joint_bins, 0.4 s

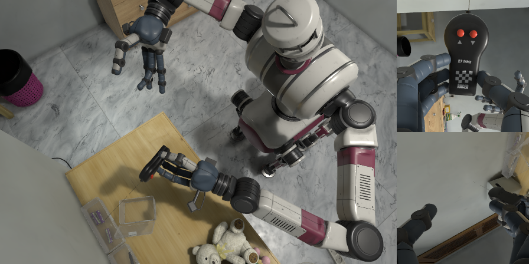R joints 154 55 108 114 79 61 60, 696 -145 448, 83 47 -31, -40 12 -91, 72, tips 0 -45 145, 23 102 129, 0 44 147, -23 102 129. L joints 117 50 107 113 59 6 22, 735 24 298, 51 -85 11, -16 3 99, 33, tips 0 26 145, 23 -24 147, 0 -24 147, -23 -24 147. Torso joints 23. Camera 780 244 973, -23 -31 -92, -81 59 0

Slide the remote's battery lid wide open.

135 69 140 72 206 174 128 146 128 128 128 128 128 128 128 128 128 128 128 128 55 111 192 137 118 63 115 36 128 128 128 128 128 128 128 128 128 128 128 128 128
